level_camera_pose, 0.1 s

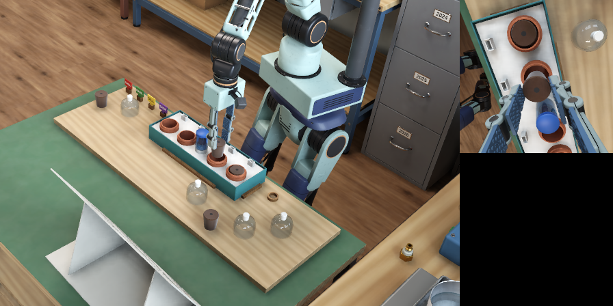R 65 1083 1395, 0 100 0, -70 -1 -71, 39. Base. Camera 1230, 5 63 77, 100 -9 0
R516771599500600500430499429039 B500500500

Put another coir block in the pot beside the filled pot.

R516775599500600499430500429025
